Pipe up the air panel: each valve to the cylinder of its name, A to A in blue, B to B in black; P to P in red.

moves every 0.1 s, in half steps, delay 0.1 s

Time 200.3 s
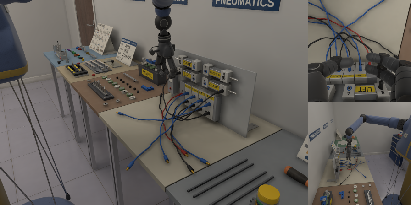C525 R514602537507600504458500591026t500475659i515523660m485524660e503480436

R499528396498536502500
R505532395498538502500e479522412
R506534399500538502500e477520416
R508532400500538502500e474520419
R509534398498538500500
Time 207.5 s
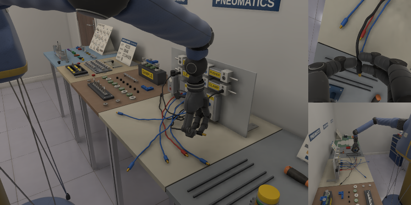C525 R536623446504600498559499581005t500483658i515506660m485515661e475493367

R518442542500464502500
R517444544500464502500e522480531
R519446547500462500500e524478533
R519448547500462500500e523480535
R518450551500464500500
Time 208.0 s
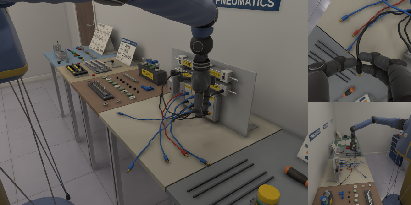C525 R542608457504600499527499596006t500483659i515507661m485515661e480488374

R518452553500464500500
R520454553500464502500
R519454555500462502500
R519456555498462500500
R519456557498462500500e527460557
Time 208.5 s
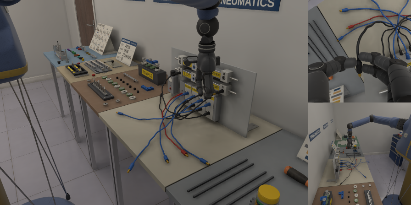C525 R548596471503600501493499600006t500483659i515507661m485515661e486483385

R521460557500464500500e526456561
R522466560500464500500e524466560
R524478560500464500500
R528494561500476500500
R530510555500490500500
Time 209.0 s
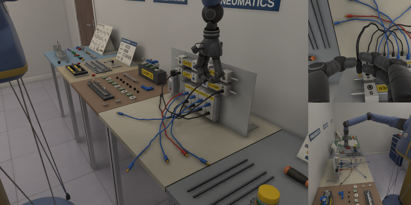C525 R555588487502600501459500591006t500483659i515507661m485515661e493474401

R524520544
R513520527t500505498i500495497
R504510511
R498500502
hold
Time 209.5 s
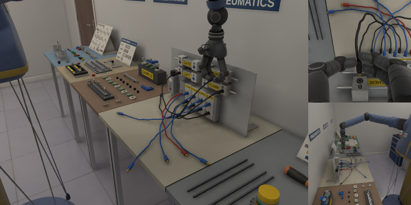C525 R561592497501600501455500589006t500483659i515507661m485516661e497475412

R496496501500500498500
hold
hold
R505498507500504498500
R512498513503506496500
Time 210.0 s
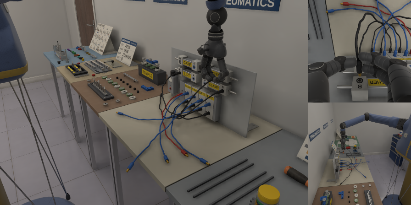C525 R561592497502600501455500589006t500483659i515507661m485516661e497475412

R514500513503506496500
R512498511503506496500
R508500510e505500515
R503502507
R501502504
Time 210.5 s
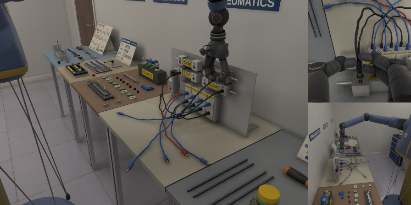C525 R565593500505600503459499591006t500483659i515507661m485516661e498476414

R502502502
R504498503
R505496505
hold
Rt500506497m500494497
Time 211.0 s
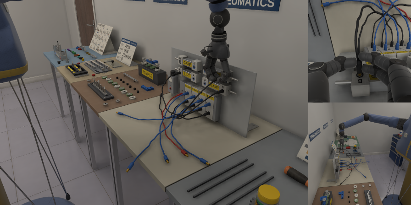C525 R566594500505600503459499591006t500483659i515507661m485515661e499476416

Rt500507497i500494496m500493497
Rt500508496i500493495m500492496
Rt500510495i500491494m500490495
R500496502500498500500t500515492i500487492m500486493
R500496502500496498500t500516491i500486491m500485492
R502496502498494498500
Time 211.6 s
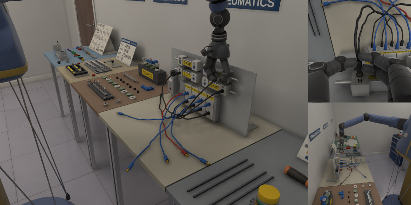C525 R566594501505600503459499591004t500484658i515506661m485515661e499476416

R503496505498492498500
R507494507
R508494510
R512494513
R513494515
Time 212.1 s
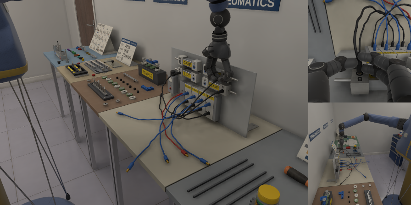C525 R568594501506600503455500589003t500484658i515505660m485515661e499476416

R515494515
R514496513
hold
hold
R505494507
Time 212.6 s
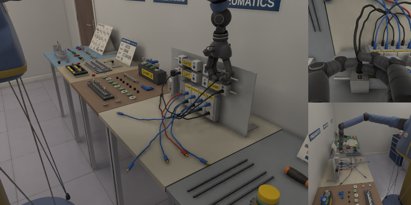C525 R569594501507600503455500589003t500484658i515505660m485515661e499476418

R497494504
R496494501
R494494501m500485492
R494494501
Rt500516491
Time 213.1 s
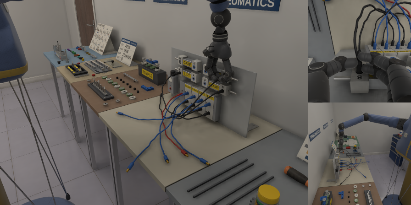C525 R568594501507600503455500589003t500484658i515505660m485515661e499476417

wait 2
R495496503t500513492i500490493m500487493
Rt500505497i500501497m500495496
R496496501t500494499i500514499m500505498
Rt500491501i500517500m500508499
R494496499t500490501i500516500m500509500
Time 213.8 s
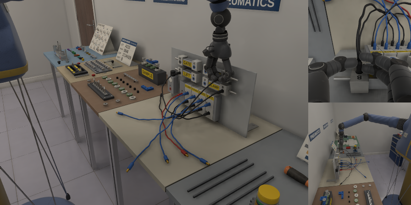C525 R568594501506600503455500589007t500483658i515510660m485516660e499476417

R492492498t500494501i500508500
R491478494t500498500m500502500
R484464489500504500500
R464458474500516500500t500501500
R447460460500530500500e481494445
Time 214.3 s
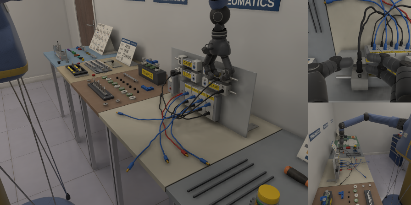C525 R566591500507600503456500590027t500474658i515524660m485524660e498475414

R437472450500538500500e476498436
R434484446500540502500e476504438
R434498446500538502500e476510440
R433506447500538502500
R433514447500538502500
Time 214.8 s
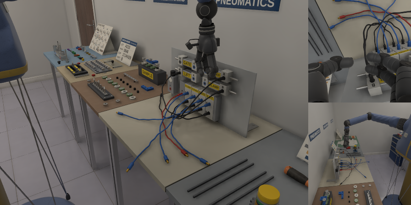C525 R551585487508600501487500599026t500475658i515524660m485524660e491474396

R433520447500538502500
R437526448500538502500
R437532448500540502500
R439536451500538502500e473520454
R440538453502538502500
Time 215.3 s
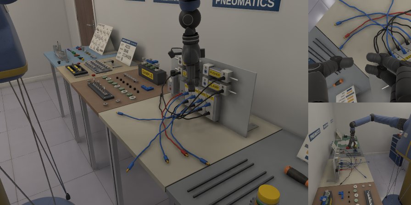C525 R534592473507600499524500597026t500475658i515524660m485524660e483481380

R440540455502538502500
R442544455500538502500
R445550458500538502500
R449556461500540502500
R456562464500538500500e482518478
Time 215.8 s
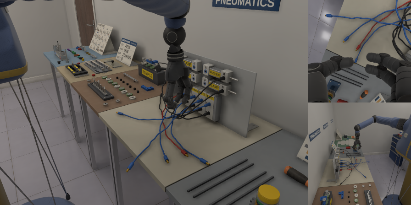C525 R519604460505600497557500582026t500475658i515524660m485524660e476487369

R461568470502538500500
R470572479502538500500
R475578483500538500500
R482578488500538500500
R486582491502540500500
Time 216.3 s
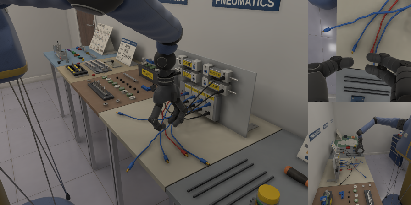C525 R510624453503600495582500557026t500475658i515524660m485524660e474492366

R487580493502538500500e513516515
R487574493502534500500
R491560496502524498500
R491546496500516498500
R495524497
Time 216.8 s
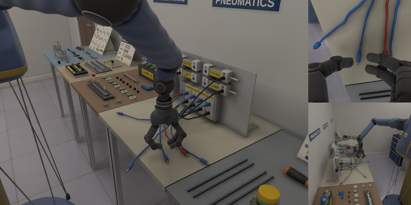C525 R507646451501600495596500527026t500475658i515524660m485524660e477498371

hold
hold
hold
hold
R498516502t500504500i500496500m500496500
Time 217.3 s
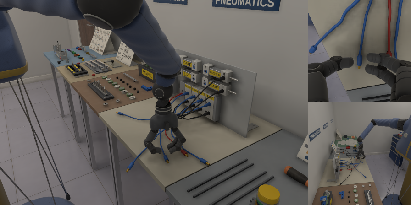C525 R507649450502600495597500524026t500475658i515524660m485524660e478499372

R498534500m500495500
R498536500t500504500i500496500m500495500
R498528502502500500500t500503500i500496500m500495500
R498514502t500503500i500496500m500495500
Rt500503500i500496500m500495500
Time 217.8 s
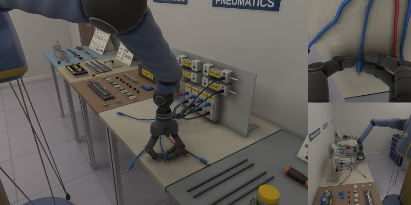C525 R507657450501600495597500524017t500480658i515519660m485518660e480502375

Rt500503500i500496501m500495500
Rt500498500i500496501m500501500
Ri500496501m500501500
Ri500496501
Ri500496501
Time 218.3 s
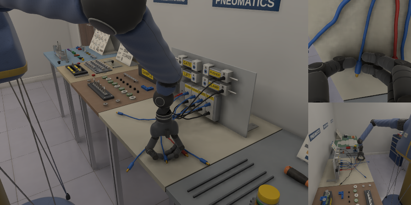C525 R507657450501600496597500524011t500481658i515513659m485515660e480502374

Ri500496501
Ri500496501
Ri500496501
Ri500496501
Ri500496501
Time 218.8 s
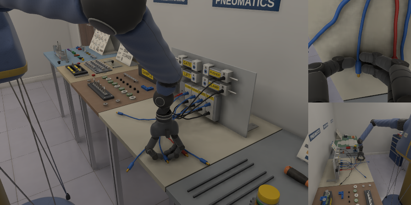C525 R507657450502600496597500524010t500479658i515508660m485515660e480502374

Ri500496501
R496498499t500505499i500499499m500497499
R496484499498498500500t500508497i500497497m500494497
R494468499498496500500t500511495i500495496m500492496
R493448505500484500500t500507497i500496498m500494498
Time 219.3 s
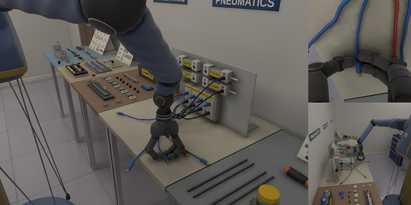C525 R507656450502600495597500525007t500481658i515506660m485515660e479502374

R492436511500470500500t500504499i500498499m500496499
R486434518500464500500i500497499
R480442527500464500500t500506498i500496498m500494498
R477448540500462500500t500507497i500495497m500493497
R478454549500462502500t500508497i500494497
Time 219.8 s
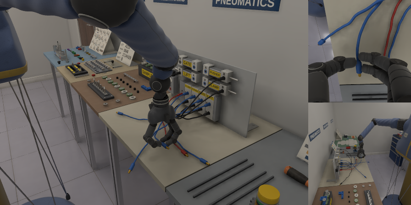C525 R504641454503600497588499548006t500482658i515506660m485515661e476498369

R481460553500464502500t500508496i500493496m500492496e522486531
R482462556500464500500t500506497i500495497m500494497
R486462556500464500500t500504498i500496498m500495498
R486464556500464500500
R490462557500464500500
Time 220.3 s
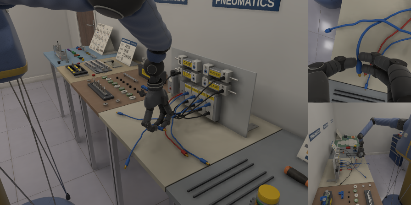C525 R500631468503600498566499575005t500483659i515506660m485515661e481494377

R494462558500462500500
R501462555500462502500
R509460555500464502500
R516456552500464500500e521474539
R523456548500464500500
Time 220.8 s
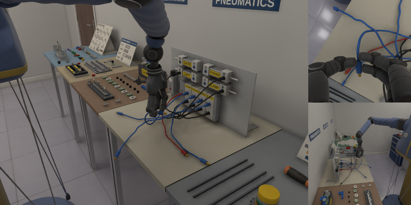C525 R501621483503600499536500593006t500482659i515506661m485515661e488491387

R528456543500464500500t500505498
R533456539500464500500
R535456536500464500500i500495497m500494497
R540456535500462500500t500506497i500494497m500493497
R540458535500464500500t500507496e510476529
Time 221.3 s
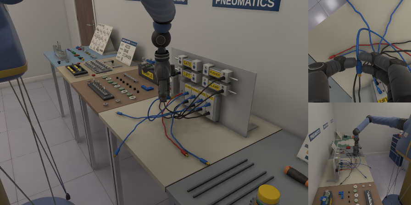C525 R509610495503600500502500600006t500482659i515506661m485515661e492485396

R541458537500464500500t500508496i500493496m500492496
R543462538500464500500t500509496i500492496m500491496
R545470538500464500500t500509495i500492495
R551480541500466500500
R556488544500470500500t500509495e517488555
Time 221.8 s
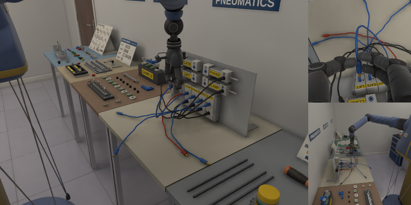C525 R522601505502600501468499595005t500483658i515505661m485515661e496479405

R566504548500482498500e520496563
R569516551e521510568
R562526545t500508496i500493496e519518565
R550528537t500509495i500492495e515520556
R537524528e511516545
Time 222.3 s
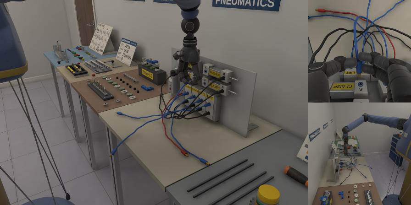C525 R540603517501600502455499589004t500483658i515505661m485515661e501478422

R525514519
R510504510
Rt500508496i500494496m500492496
Rt500505498i500496497m500494497
hold
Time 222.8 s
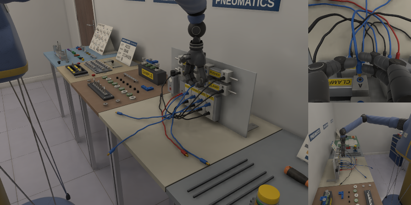C525 R546608522502600502455499589004t500483658i515505661m485515661e502480429

R498498502
hold
hold
R503498505500502498500
R510500510500504498500
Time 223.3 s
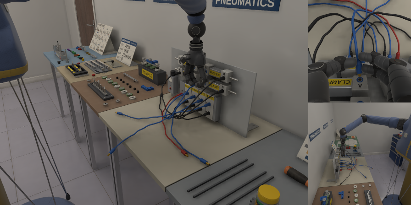C525 R546608522502600502455499589005t500483659i515506661m485515661e502480429

R512502513502506498500
R510502512503506496500
R506502509
R505502507
R503502505
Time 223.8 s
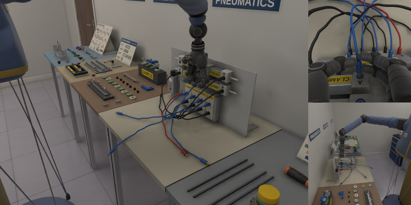C525 R550609524504600503459499591005t500483659i515506661m485515661e503482431

R503502505
R503500505
R505496505
Rt500506497
Rt500507497i500494496m500493497
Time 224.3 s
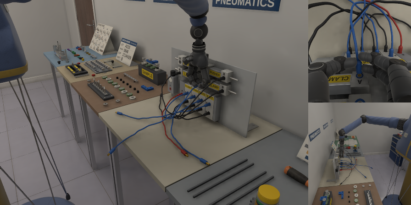C525 R551610525505600503458499591005t500483659i515506661m485515661e503483433

Rt500508496i500493496m500492496
Rt500509496m500491496
Rt500511494i500491494m500489495
R502496502500498500500t500516491i500487492m500485493
R500496502500496498500t500517490i500487491m500485492
R503496505500494498500i500487491
R507496506500492498500m500485492
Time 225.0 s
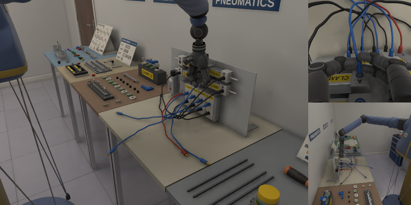C525 R551610525505600504457499590003t500484658i515504660m485514661e503483432

R510494510
R510496510
R514494513
R517494516
R519496516
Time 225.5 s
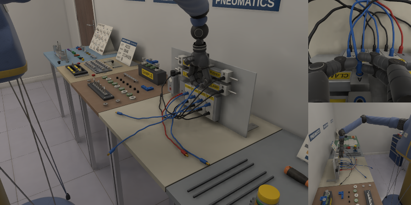C525 R553610526506600504454499589003t500484658i515504660m485514661e503483433

R519496516
hold
R512496511498500500500
R507496507
R501496504
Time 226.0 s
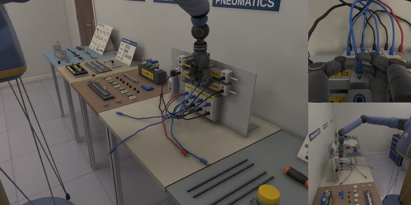C525 R554610526507600504454499589003t500484658i515504660m485514661e503483434

R497496504
R496496501
hold
hold
Rt500514492i500490493m500487493
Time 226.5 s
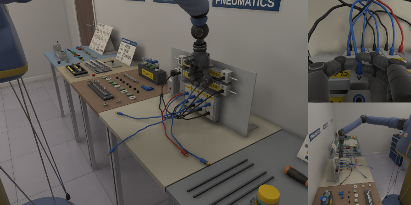C525 R553610526507600504454500589003t500484658i515504660m485514660e503483433

R498498502t500505496i500502497m500496496
Rt500495500i500515500m500506499
Rt500492501i500518500m500509500
R496496501t500491501i500517500m500509500e501498506
R492490498t500494501i500509500m500507500
R489476496t500498500i500503500m500505500
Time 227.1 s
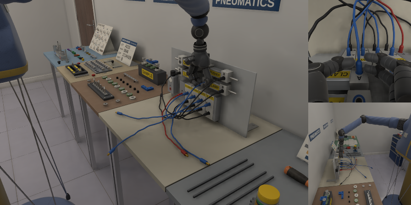C525 R553610526506600504454500589022t500477658i515521660m485522660e503482433

R486460489500502500500i500499500m500502500
R476442477500510500500m500499500
R465432462500520502500m500498500
R456424448500528502500e484474440
R452426437500532502500e479470432
